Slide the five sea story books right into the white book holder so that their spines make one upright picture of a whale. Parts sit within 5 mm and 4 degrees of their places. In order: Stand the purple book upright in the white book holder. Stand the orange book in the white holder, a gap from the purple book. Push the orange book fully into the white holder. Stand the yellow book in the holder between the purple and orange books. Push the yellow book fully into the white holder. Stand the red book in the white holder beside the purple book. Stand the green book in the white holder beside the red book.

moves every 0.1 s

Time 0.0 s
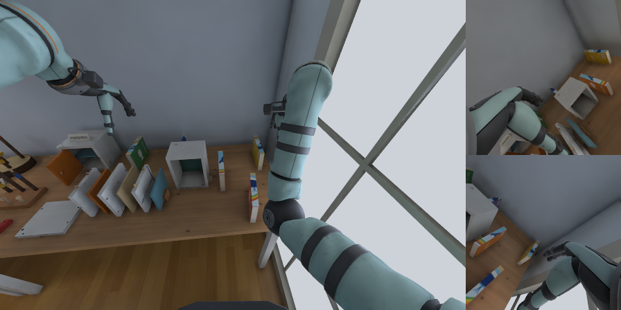C540 R535569357500600500499500600080t513490603i518589604m503590605e530586296 L428550341500600500501500400081t513510603i518411604m503410605e379536272 E500536

R501499499 L501498499
B502502503
B506507510
R500498499 B511514521
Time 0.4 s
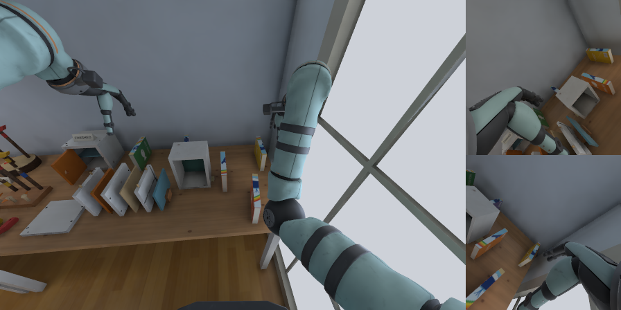C540 R534569357500600500499500600080t513490603i518589604m503590605e529586297 L428549341500600500501500400081t513510603i518411604m503410605e377536272 E500536

B517521531
B523527541
L495501501 B527533550
B531539557
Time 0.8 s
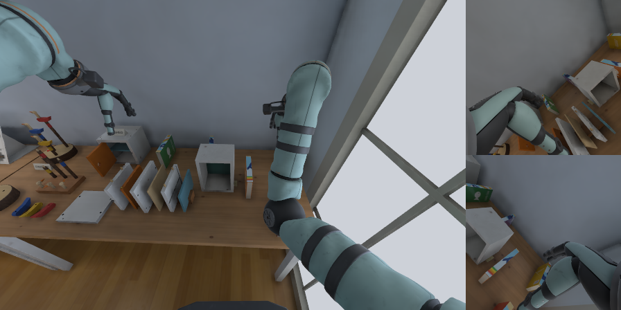C540 R534569357500600500499500600080t513490603i518589604m503590605e533586293 L428550341500600500501500400081t513510603i518411604m503410605e381536273 E500536

B534544564
B537548569
B539551573
B540552576
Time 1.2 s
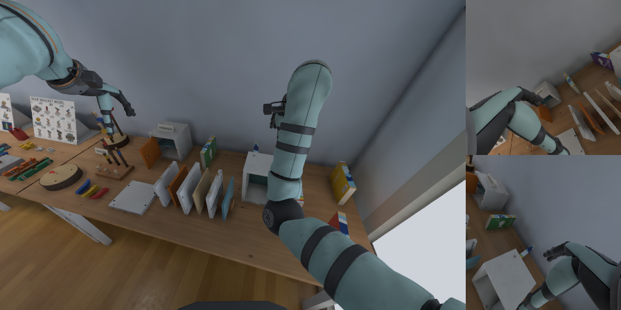C540 R535569357500600500499500600080t513490603i518589604m503590605e534586292 L428549341500600500501500400081t513510603i518411604m503410605e382536272 E500536

B540553578
B540553578
B540553576
B539551573
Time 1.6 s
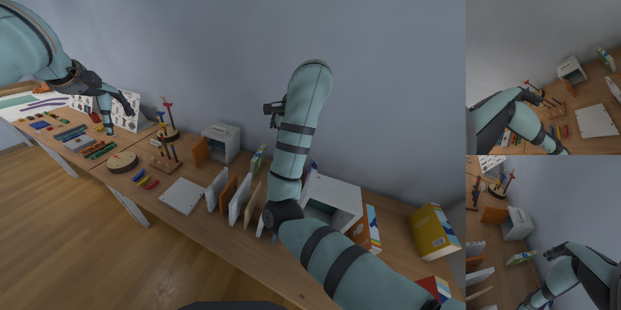C540 R535569356500600500499500600080t513490603i518589604m503590605e534585292 L428550341500600500501500400081t513510603i518411604m503410605e383536272 E500536

B536547569
B533543563
B530538556
B526533548
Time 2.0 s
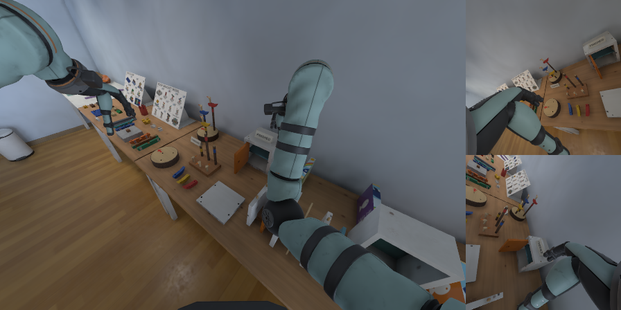C540 R535568356501600500499500600080t513490603i518589604m503590605e533585293 L429550340501600500501500400081t513510603i518411604m503410605e382536271 E500536

B521527540
B516520530
B511513519
B505506509
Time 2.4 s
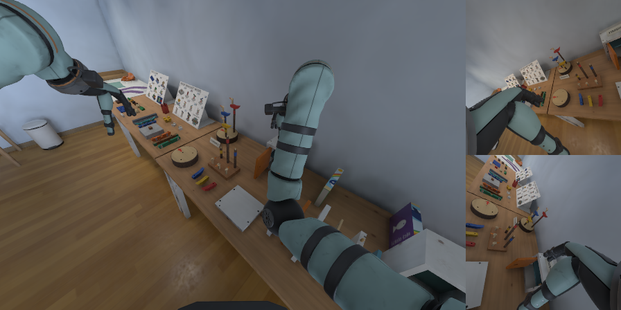C540 R536568356501600500499500600080t513490603i518589604m503590605e532585294 L429550340501600500501500400081t513510603i518411604m503410605e381536271 E500536

hold
hold
hold
hold
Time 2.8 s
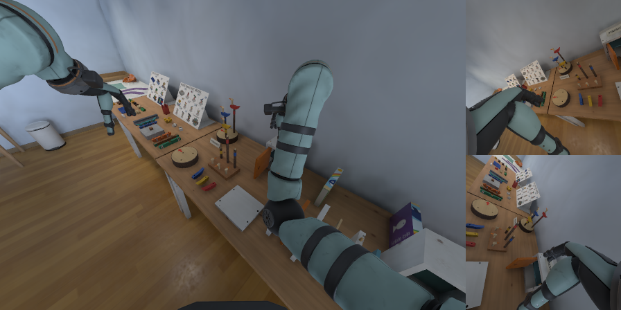C540 R535568357500600500499500600080t513490603i518589604m503590605e529586296 L428549341500600500501500400081t513510603i518411604m503410605e378536272 E500536

hold
hold
hold
hold
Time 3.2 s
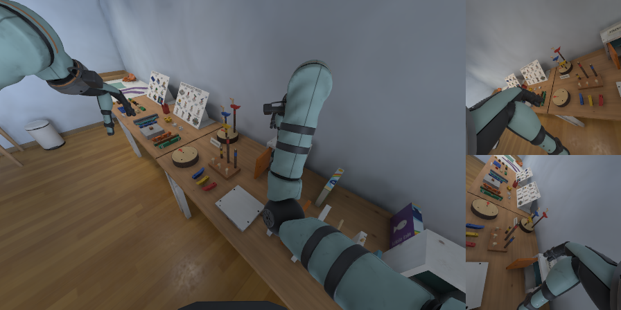C540 R535569357500600500499500600080t513490603i518589604m503590605e530586296 L428550341500600500501500400081t513510603i518411604m503410605e379536271 E500536

hold
hold
E488501
E463503
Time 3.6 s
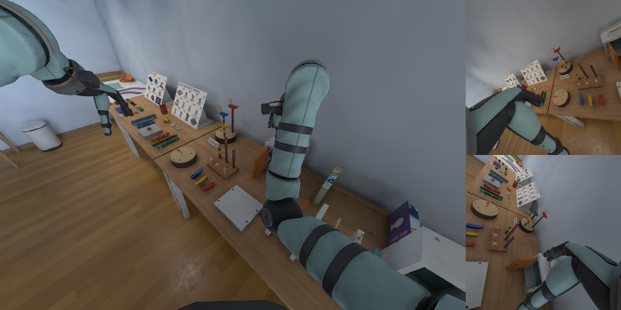C540 R531568358500600500496500600080t513490603i518589604m503590605e528586297 L425550339500600500504500400081t513510603i518411604m503410605e378536268 E498536

E429506
E399508
E382510
E380510
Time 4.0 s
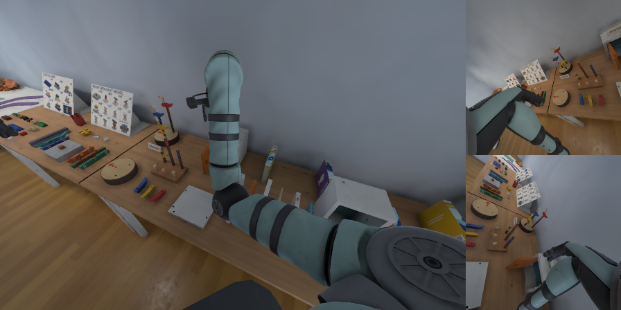C542 R475568359500600500455500589080t513490603i518589604m503590605e497585302 L386549298500600500545500411081t513510603i518411604m503410605e372536214 E473538

E396508
E427506
hold
hold
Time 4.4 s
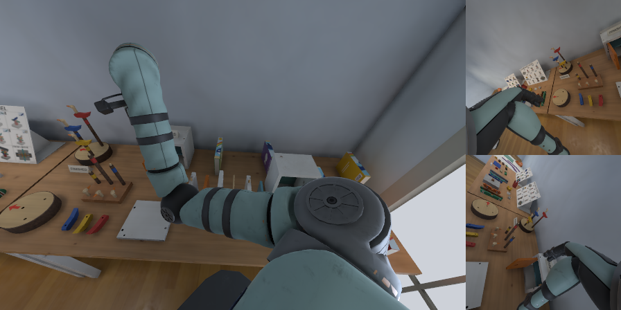C542 R436568345500600500430500571080t513490603i518589604m503590605e475585298 L371549260500600500570500429081t513510603i518411604m503410605e383535176 E456540

hold
hold
hold
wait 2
R504501504499502500500
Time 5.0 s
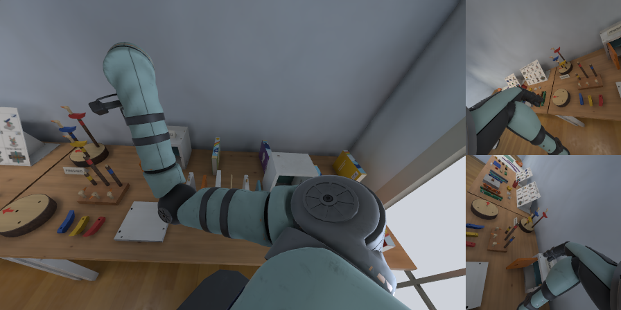C542 R435568345500600500430500571080t513490603i518589604m503590605e474585298 L370549259500600500571500429081t513510603i518411604m503410605e384535175 E455540

R512512519495512499500
R528531546489529498500
R551551574484547497500
R581567594484563496500
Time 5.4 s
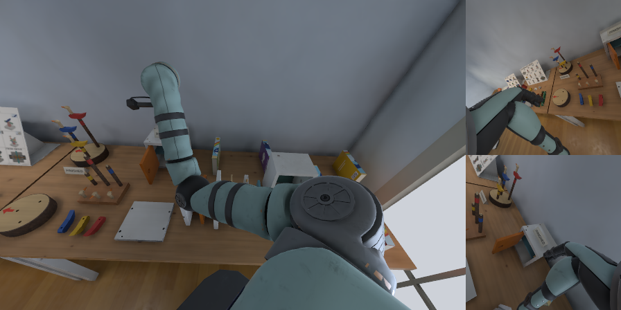C542 R452585369499598480477519595080t513490603i518589604m503590605e481588308 L370549259500600500571500429081t513510603i518411604m503410605e384535175 E455540

R614575600488574494500
R644572592495579492500
R662560574503578489500
R661543549509569486500
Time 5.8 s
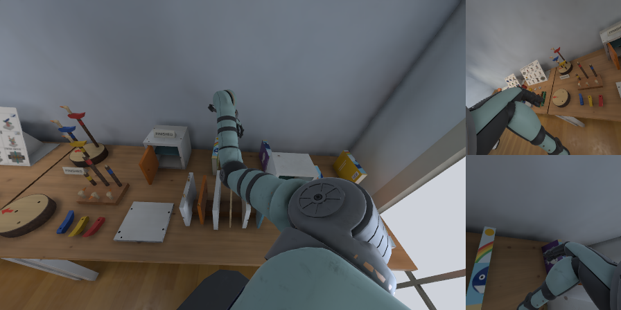C543 R505612403487597480571523566080t513490603i518589604m503590605e507595329 L370549259500600500571500429081t513510603i518411604m503410605e384535174 E455540

R643526527512555484500
R609512512511539486500
R566503504508523490500
R526500500504510495500
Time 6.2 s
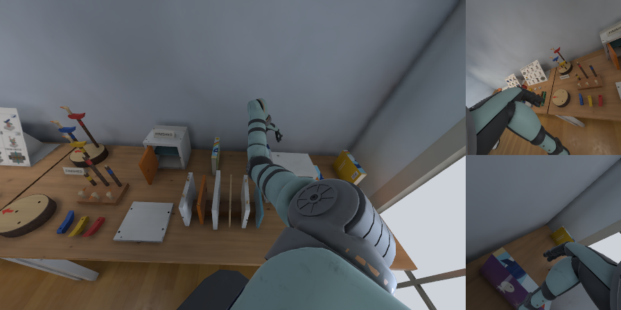C543 R554621412499600499599501511080t513490603i518589604m503590605e528596337 L370548259500600500571500429081t513510603i518411604m503410605e383535174 E455540

R505499499
hold
hold
R501498499
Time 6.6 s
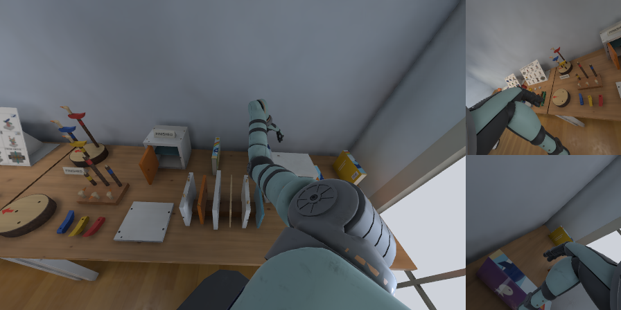C543 R554621412500600500599500510080t513490603i518589604m503590605e529596337 L370549259500600500571500429081t513510603i518411604m503410605e383535174 E455540

hold
R501499499t500505501i500495501m500495500
R500501499
R500503498i500495501m500495500
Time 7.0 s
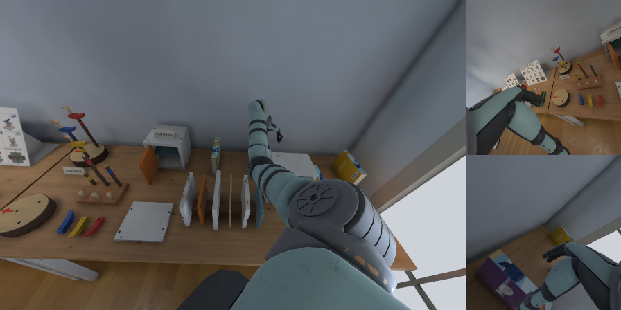C543 R554621412500600500599500510078t513494604i518584605m503585605e529596337 L370549259500600500571500429081t513510603i518411604m503410605e383535174 E455540

R501505498t500506500i500495500m500495500
R501506498t500506500i500495500m500495500
R501506498t500505500i500496500m500495500
R501506498t500505500i500496500m500495500
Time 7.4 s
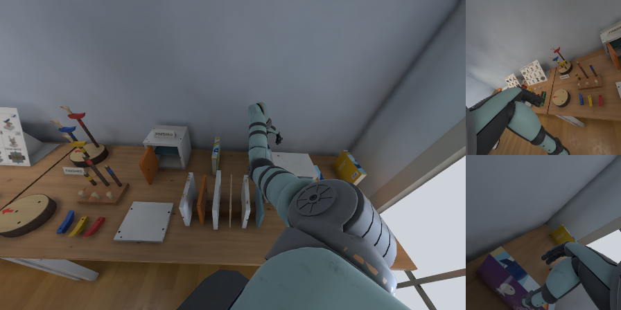C543 R555624412500600500599500510067t513500604i518579605m504580605e530597336 L370549259500600500571500429081t513510603i518411604m503410605e383535174 E455540

R501506498500499500500t500506500i500496500m500495500
R501507498t500506500i500496500m500495500
R501507498t500505500i500496500m500495500
R501506498t500505500i500496500m500495500
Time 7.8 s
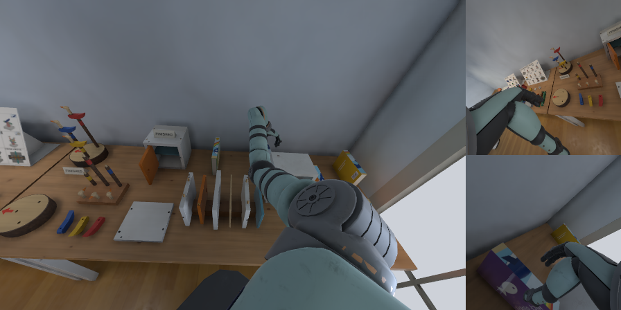C543 R555628411500600500599500511055t513506604i518574605m504574605e531599335 L370549259500600500571500429081t513510603i518411604m503410605e383535174 E455540

R500506498t500505500i500496500m500495500
R500507498t500505500i500496500m500495500
R501507499t500504500i500495500m500495500
R501510499t500504500i500495500m500495500
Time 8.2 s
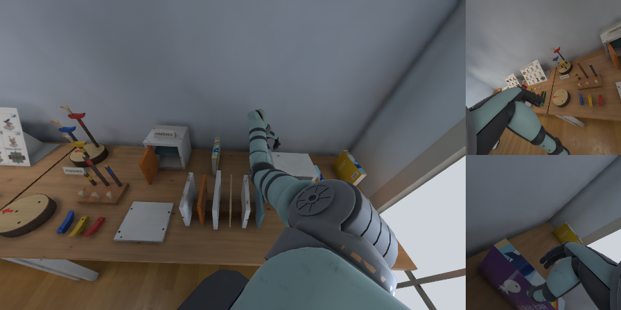C543 R555632411500600500599500511045t513511604i518569605m504569605e531600334 L370549259500600500571500429081t513510603i518411604m503410605e383535174 E455540

R501516498t500504500i500495500m500495500
R501522499t500504500i500495500m500495500
R501525499t500504500i500495500m500495500
R500524499t500504500i500495500m500495500
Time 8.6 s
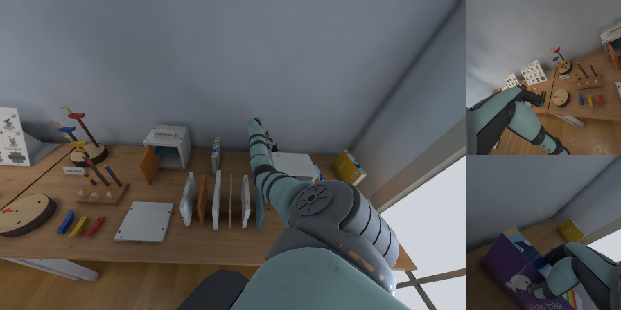C543 R555643411500600500599500511034t513516604i518563605m504562605e533602333 L370549259500600500571500429081t513510603i518411604m503410605e383535174 E455540

R500521499t500504500i500495500m500495500
R501516499t500504500i500494500m500495500
R501510499t500504500i500494500m500495500
R500504499t500504500i500494500m499500500
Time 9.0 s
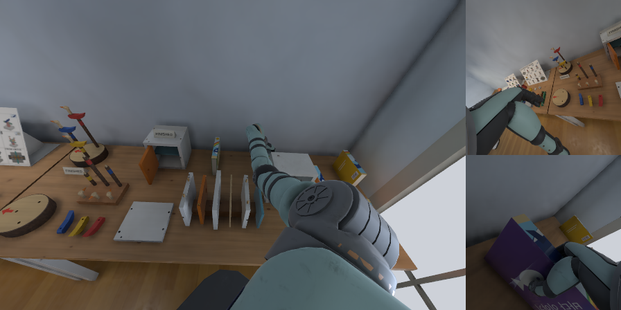C543 R555650411500600500599500511025t513520605i518557606m504557606e534602333 L370549259500600500571500429081t513510603i518411604m503410605e383535174 E455540

Rt499500500i500499500m500499500
Rt500508498i500495498m500497499
R500500499t501516496i500489497m500494498
Rt502521493i500485495m500492497
hold
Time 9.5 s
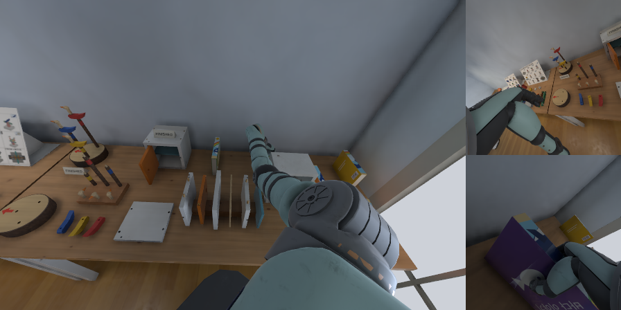C542 R555650411500600500599500511022t513522604i518556605m503557605e534602333 L370549259500600500571500429081t513510603i518411604m503410605e383535175 E455540

Rt502521493i499485495m501491497
R500495499t502520494
R500487499
R500475499
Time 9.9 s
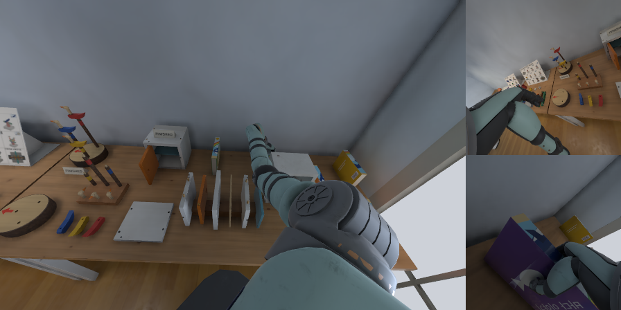C543 R555648411500600500599500511021t513521604i518555605m504556605e534602332 L370549259500600500571500429081t513510603i518411604m503410605e383535174 E455540

R499461499500498499500
R496449498500495497500
R492444499499491493500
R488444500498488490500
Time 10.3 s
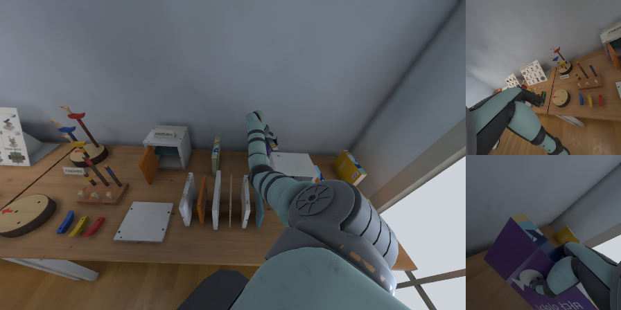C543 R553629411505600500598495519022t513521604i518555605m504556605e530601333 L370548259500600500571500429081t513510603i518411604m503410605e383535174 E455540

R487448500498486489500e495495503
R487452500499485489500
R488454500499485489500
R488456500498485489500
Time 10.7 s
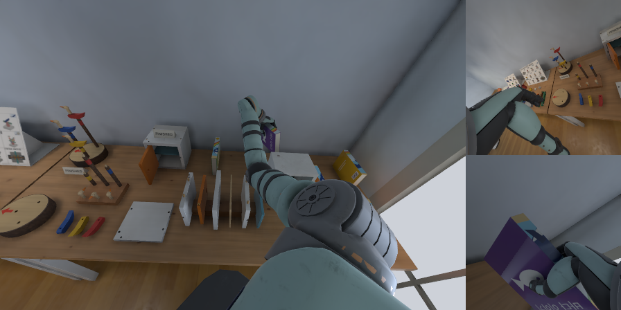C543 R548608411522598501589480541022t513521604i518555605m504556605e528600333 L370549259500600500571500429081t513510603i518411604m503410605e383535174 E455540

R487458499498485490500
R488459499498485490500
R489460499499485489500e507494505
R489463499499485489500
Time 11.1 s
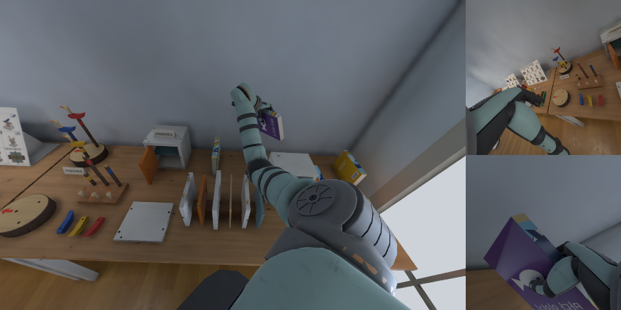C543 R543591412538593505573467560022t513521604i518555605m504555605e529597335 L370549259500600500571500429081t513510603i518411604m503410605e383535174 E455540

R490465499499485489500
R492468498500485489500
R493471497500485489500
R494473497500485489500
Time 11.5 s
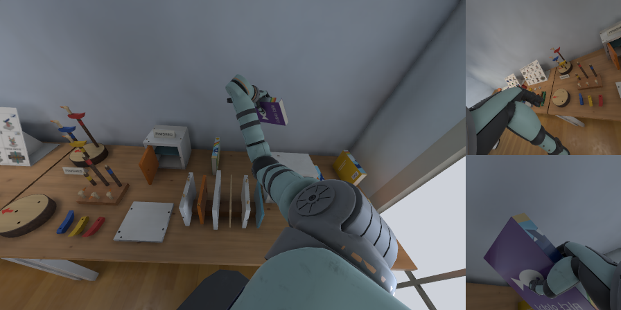C543 R540579412549586513553458574021t513521604i518555605m504555605e534596337 L370549259500600500571500429081t513510603i518411604m503410605e383535174 E455540

R495475497501485489500
R496478497501485489500e522497502
R497481497501485489500t502522493m500493498e525497502
R499483496501485489500e525498500
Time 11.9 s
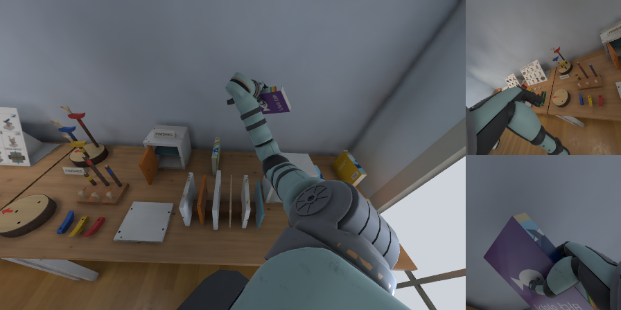C543 R538568412560575529523450583021t514521604i518555605m504555605e543595338 L370549259500600500571500429081t513510603i518411604m503410605e383535174 E455540

R500485496501485489500e526498498
R500487496502486490500e529497497
R501490495502486490500
R502492495502485489500
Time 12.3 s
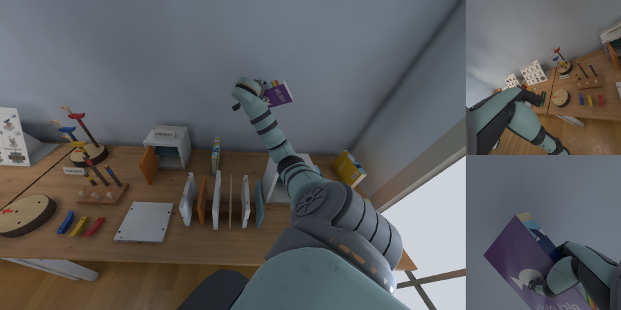C543 R537563411563563544495447584021t514521604i518555605m504555606e556594337 L370549259500600500571500429081t513510603i518411604m503410605e383535174 E455540

R503493495503485489500
R504495495503485490500
R505497495503485490500
R506498494503485489500
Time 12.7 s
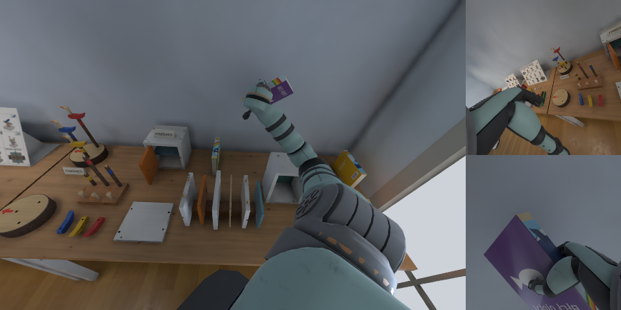C543 R539562411560551562466446577021t514521604i518555605m504555606e573591332 L370549259500600500571500429081t513510603i518411604m503410605e383535174 E455540

R506498493503485489500
R505499493503485490500
R505500492503485490500
R505501491504485489500e534483478
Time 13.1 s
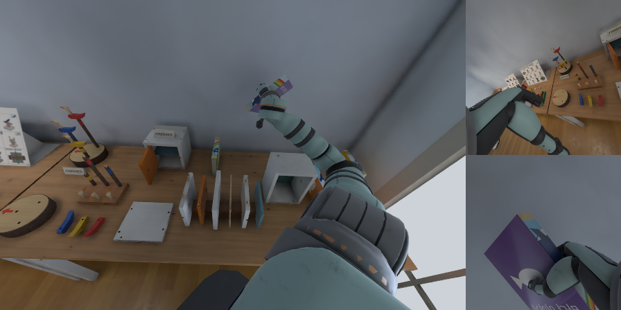C543 R540562409551538577441451564021t515521605i518555605m504555606e589585323 L370549259500600500571500429081t513510603i518411604m503410605e383535174 E455540

R506502490504485489500t499522493e531483477
R506502489504485490500e527486476
R506503488504485490500
R505504486504485490500
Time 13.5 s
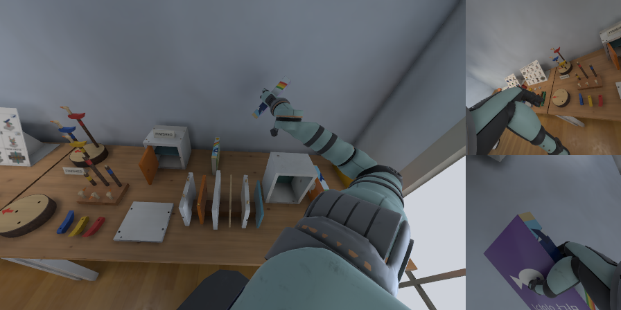C543 R542564405537526589421459545021t514521604i518555605m504555606e602578312 L370549259500600500571500429081t513510603i518411604m503410605e383535174 E455540

R506506485504485490500
R506507483505485489500
R506509480505485490500
R505511478505485490500
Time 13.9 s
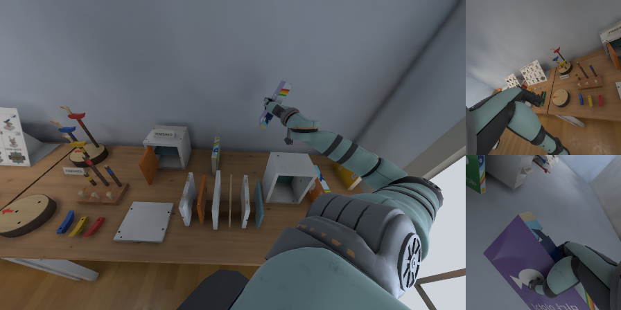C543 R544568398518515597407471522021t514521604i518555605m504555606e610575300 L370549259500600500571500429081t513510603i518411604m503410605e383535175 E455540

R505513476505485490500
R506514474505485491500
R506515473505485491500
R505515472505486491500
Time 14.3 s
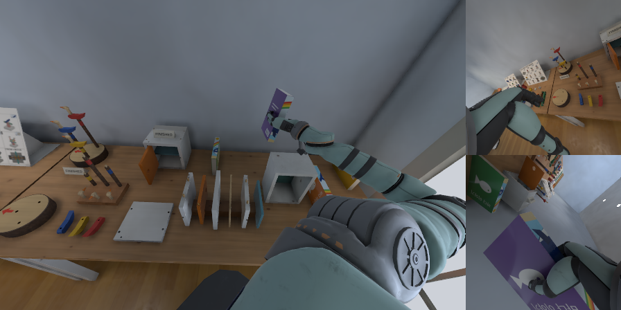C542 R546575388497506600401485498021t514521604i518555605m504555606e615574287 L370549259500600500571500429081t513510603i518411604m503410605e382535175 E455540

R505515472505486491500
R505513475505487492500
R504509479504489494500
R502502484502493496500
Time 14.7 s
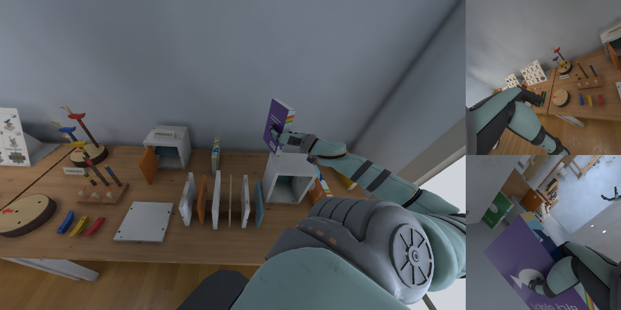C542 R547581377478500597403498478021t514521604i518555605m504555606e617574277 L370549259500600500571500429081t513510603i518411604m503410605e382536175 E455540

R500496490501497498500
R499493494
hold
hold
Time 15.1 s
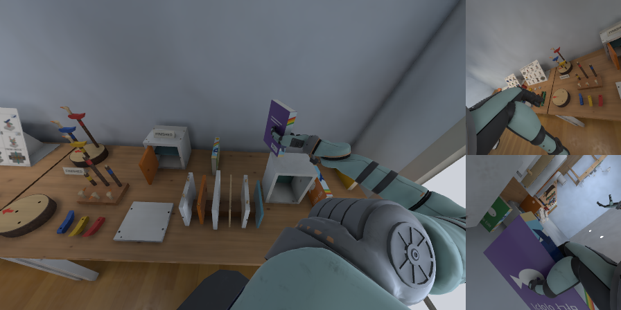C542 R547580374475500597403500475021t514521604i518555605m504555606e617572275 L370549259500600500571500429081t513510603i518411604m503410605e382536175 E455540

hold
hold
R500497498
R500496497
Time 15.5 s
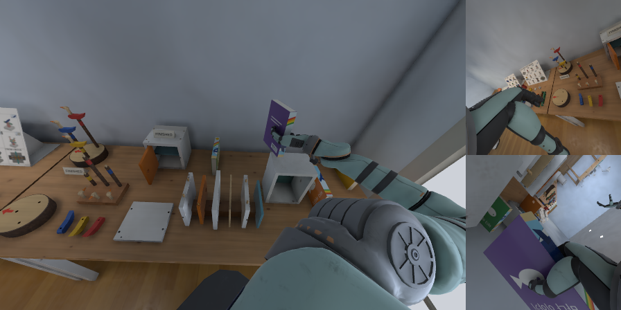C542 R547580374475500597403500475021t514521604i518555605m504555606e617573275 L370549259500600500571500429081t513510603i518411604m503410605e382536175 E455540

R500495497
hold
hold
hold
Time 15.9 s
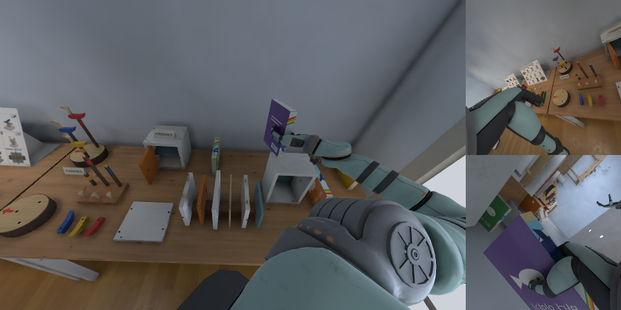C542 R547580374475500597403500475021t514521604i518555605m504555606e617572275 L370549259500600500571500429081t513510603i518411604m503410605e382536175 E455540

Rt498522493i499487496m500493497 B500500495
B501500481
B502499463
B502499449
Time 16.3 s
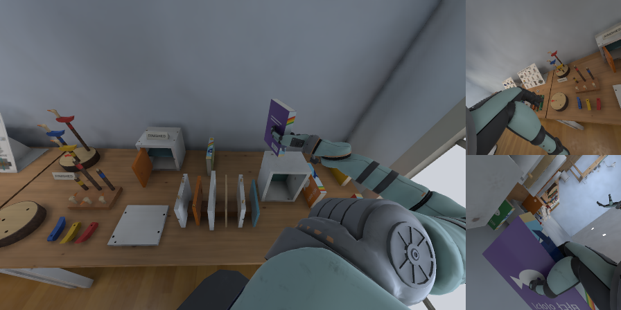C542 R547580374475500597403500475021t513521604i518555605m504556606e618572275 L370549259500600500571500429081t513510603i518411604m503410605e383536175 E455540

B502499441
B502499440
B502499446
B502499458
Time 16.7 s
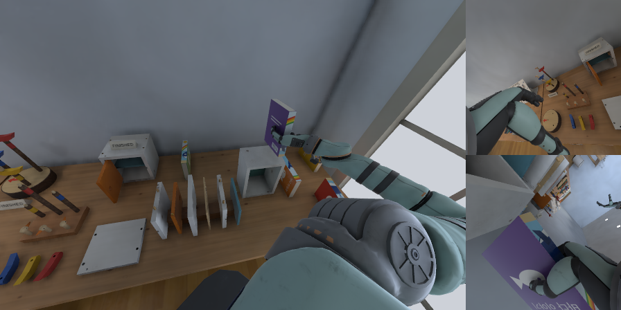C543 R547580374475500597403500475021t512521604i518555605m504556606e617572275 L370549259500600500571500429081t513510603i518411604m503410605e382536175 E455540

B501499474
hold
hold
hold
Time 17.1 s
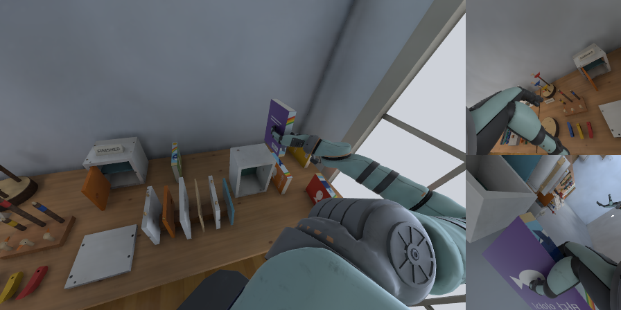C543 R547580374475500597403500475021t512521604i518555605m504556606e617572275 L370549259500600500571500429081t513510603i518411604m503410605e382536175 E455540

hold
hold
Rt501522493m500492496
hold
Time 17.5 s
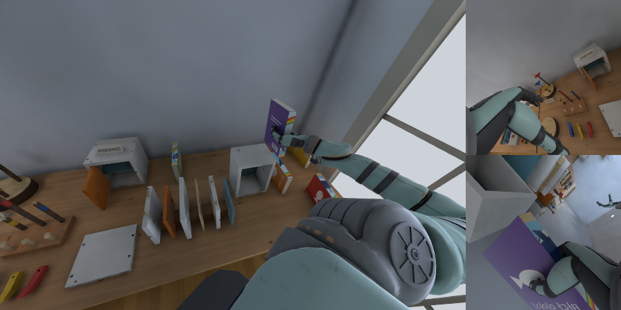C542 R547580374475500597403500475021t513521604i518555605m504556605e617572275 L370549259500600500571500429081t513510603i518411604m503410605e382536175 E455540

hold
R500501495
R501504490501500501500
R506504483504501503500
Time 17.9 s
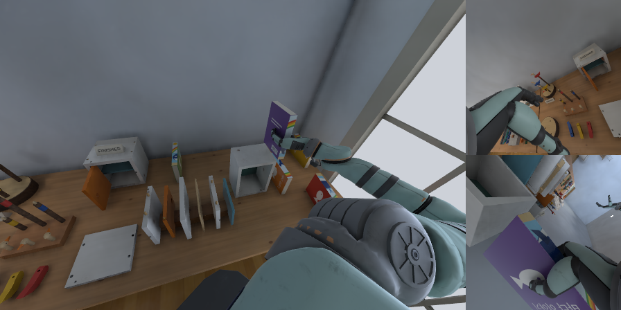C543 R548582371475499597403499475021t513521604i518555605m504555605e617574273 L370549259500600500571500429081t513510603i518411604m503410605e382536175 E455540

R513504476506502506500
R518504469509503509500
R522504463511503511500
R524505459512503512500
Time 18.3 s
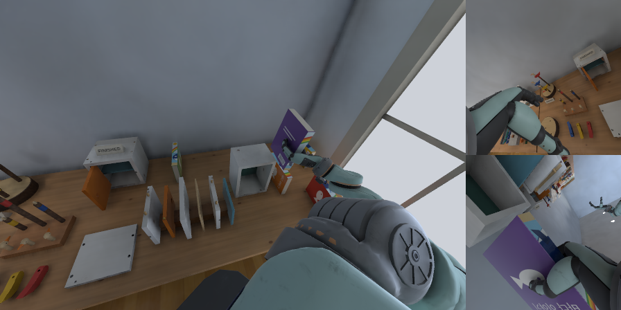C542 R556584357481482597403488479021t513521604i518555605m504555605e609589253 L370549259500600500571500429081t513510603i518411604m503410605e382536175 E455540

R524507458513502512500
R521513458513500510500
R517519458513499508500
R511526462511497504500
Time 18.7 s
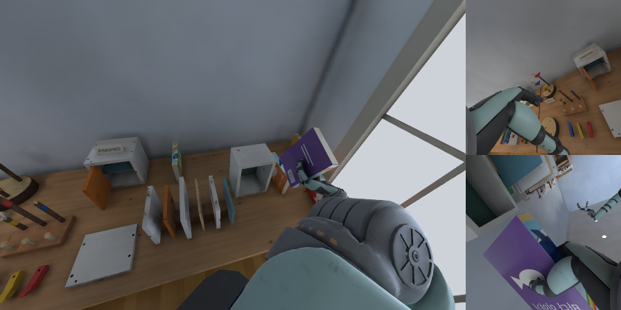C542 R565591339485462591405479476021t513521604i518555605m504555605e592600233 L370549259500600500571500429081t513510603i518411604m503410605e383536175 E455540

R504531467507495500500
R494535474502495497500
R484538481497496494500
R477539489492497491500
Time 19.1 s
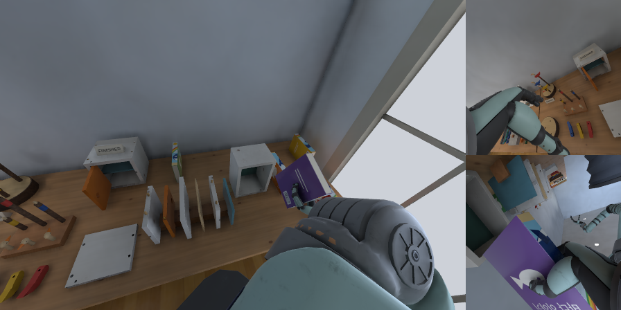C542 R560608328478463590406485470021t513521604i518555605m504555605e586601228 L370549259500600500571500429081t513510603i518411604m503410605e382536175 E455540

R472539494489498490500
R469537498487500489500
R469535502486501489500
R470534504486500490500
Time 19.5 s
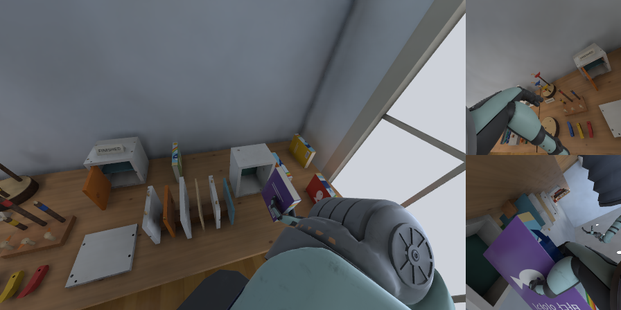C542 R547626328474485595404494473021t513521604i518555605m504555605e585601227 L370549259500600500571500429081t513510603i518411604m503410605e383536175 E455540

R472533506487500491500
R478527508490500493500
R486520510494500495500
R492513511
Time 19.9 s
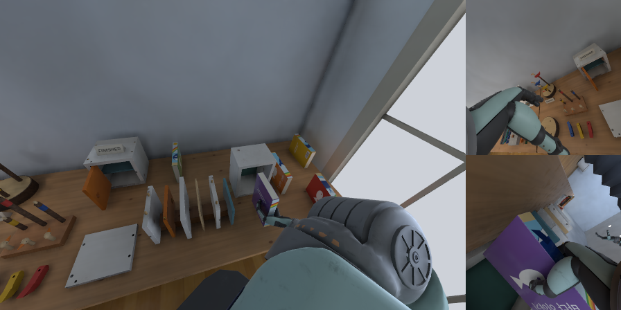C542 R538638332474499596404500474021t513521604i518555605m504555605e585605231 L370549259500600500571500429081t513510603i518411604m503410605e383536175 E455540

R496508510e505506514
R499503506
R501500502499500500500
hold
